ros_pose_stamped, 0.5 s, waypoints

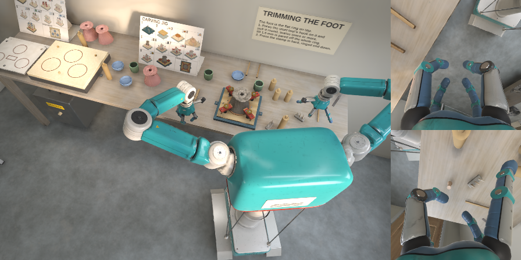R 353 -284 176, 0 0 -100, 69 -73 0, 38, tips 0 -26 111, 92 0 112, 0 25 112, -96 0 109. L 352 374 189, 0 1 -100, -46 -89 -1, 40, tips 0 27 123, 27 0 123, 0 -26 123, -26 0 123. Base. Camera -366 376 1256, 52 -3 -86, -7 -100 0
right_pose: {position: {x: 0.3526, y: -0.2843, z: 0.1756}, orientation: {x: -0.929, y: -0.371, z: -0.002, w: 0.002}}
right_gripper: {position: 0.0379}
right_thumb: {thumb_x: 0.0000, thumb_y: -0.0258, thumb_z: 0.1110}
right_index: {index_x: 0.0923, index_y: 0.0000, index_z: 0.1119}
right_middle: {middle_x: 0.0000, middle_y: 0.0254, middle_z: 0.1117}
right_ring: {ring_x: -0.0960, ring_y: 0.0000, ring_z: 0.1088}
left_pose: {position: {x: 0.3523, y: 0.3744, z: 0.1888}, orientation: {x: -0.972, y: 0.234, z: 0.001, w: 0.004}}
left_gripper: {position: 0.0396}
left_thumb: {thumb_x: 0.0000, thumb_y: 0.0266, thumb_z: 0.1230}
left_index: {index_x: 0.0267, index_y: 0.0000, index_z: 0.1233}
left_middle: {middle_x: 0.0000, middle_y: -0.0264, middle_z: 0.1234}
left_ring: {ring_x: -0.0264, ring_y: 0.0000, ring_z: 0.1232}
base: {forward: 0.0000, left: 0.0000, turn_left: 0.000}

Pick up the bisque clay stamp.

right_pose: {position: {x: 0.3558, y: -0.2836, z: 0.1747}, orientation: {x: -0.929, y: -0.370, z: -0.001, w: 0.002}}
right_gripper: {position: 0.0377}
right_index: {index_x: 0.0957, index_y: 0.0000, index_z: 0.1087}
right_middle: {middle_x: 0.0000, middle_y: 0.0255, middle_z: 0.1116}
right_ring: {ring_x: -0.0961, ring_y: 0.0000, ring_z: 0.1090}
left_pose: {position: {x: 0.3533, y: 0.3751, z: 0.1878}, orientation: {x: -0.972, y: 0.235, z: 0.002, w: 0.004}}
left_gripper: {position: 0.0397}
left_thumb: {thumb_x: 0.0000, thumb_y: 0.0261, thumb_z: 0.1231}
left_index: {index_x: 0.0267, index_y: 0.0000, index_z: 0.1237}
left_middle: {middle_x: 0.0000, middle_y: -0.0265, middle_z: 0.1235}
left_ring: {ring_x: -0.0265, ring_y: 0.0000, ring_z: 0.1231}
base: {forward: -0.0045, left: 0.0018, turn_left: -0.069}
